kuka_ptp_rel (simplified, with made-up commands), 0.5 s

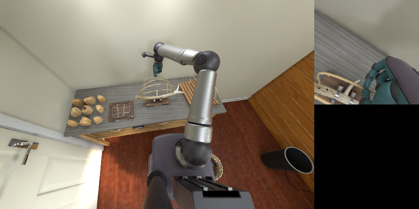R joints 9 62 47 62 138 -65 -150, 631 169 232, -53 3 -85, 85 9 -52, 0, tips 18 36 106, 20 51 108, 6 45 63, -10 43 56, -22 42 51. Torso joints 796. Base. Head 0 60. Camera 10 154 865, 50 0 -87, 0 -100 0

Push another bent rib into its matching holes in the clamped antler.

PTP_REL {A1 0.76, A2 0.18, A3 -0.26, A4 2.66, A5 -0.71, A6 2.24, A7 1.05}
